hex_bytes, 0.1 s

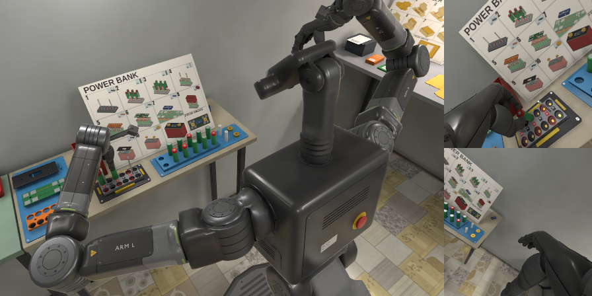R 262 422 879, 0 100 0, -56 0 83, 96, tips 15 -12 123, 21 106 124, 4 106 125, -13 107 122, -28 104 102. L -370 680 671, 0 100 0, 47 0 -88, 6, tips 15 -32 124, 16 -60 125, 6 -45 63, -10 -43 56, -22 -42 51. Base. Camera 761, -1 67 74, 100 2 0

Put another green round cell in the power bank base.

8008008008008008000008008008008008008008008008008008008008008008007FF80181A800800800FFF800800800800800800800800800800800800800800800800800800
